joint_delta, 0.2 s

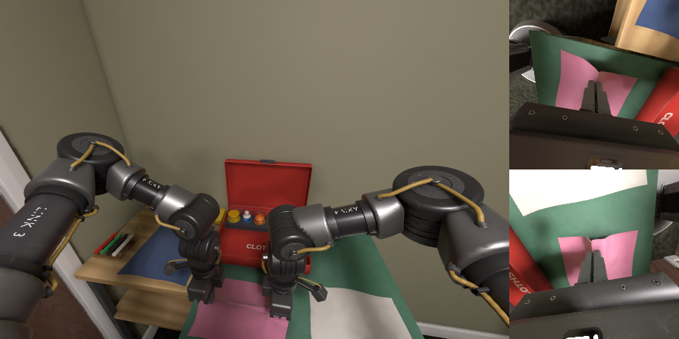R joints 100 -5 -110 102 -68 5 103, 427 19 53, 0 0 -100, -100 -6 0, 2. L joints 106 29 -122 127 -62 -3 97, 417 210 53, 0 0 -100, 100 6 0, 2. Torso joints 684. Base. Camera 140 20 610, 87 20 -45, 22 -98 0

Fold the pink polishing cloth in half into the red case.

R502501501500498504499498 L502500501499498505500498 B500500500
